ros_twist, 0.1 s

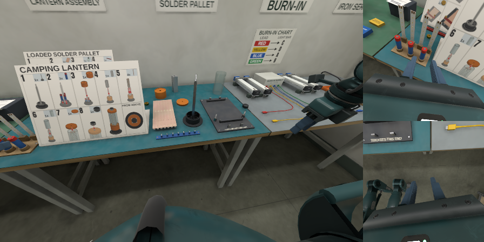R 331 -458 891, 17 4 -98, 17 -99 -1, 36. L 443 508 867, 84 22 -50, 26 -97 0, 36. Base. Camera 113 -15 1169, 75 -14 -64, -18 -98 0

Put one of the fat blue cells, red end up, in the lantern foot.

right_twist: {linear: {x: 0.000, y: 0.000, z: 0.000}, angular: {x: 0.00, y: 0.00, z: 0.00}}
right_gripper: {position: 0.036}
left_twist: {linear: {x: 0.104, y: 0.031, z: -0.059}, angular: {x: 0.00, y: 0.00, z: 0.00}}
left_gripper: {position: 0.036}
cmd_vel: {linear: {x: 0.000, y: 0.000}, angular: {z: 0.00}}
